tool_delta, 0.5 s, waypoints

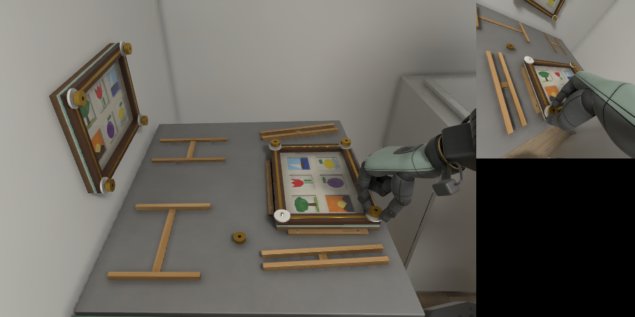R 254 473 479, -2 100 2, -62 -2 79, 9, tips 19 37 149, 22 76 150, 8 54 84, -14 50 75. Base. Camera 1306, -2 58 81, 100 4 0

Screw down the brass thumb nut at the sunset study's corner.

R501500500500500500504t491498499i509502499m500500499r500500499 B500500500
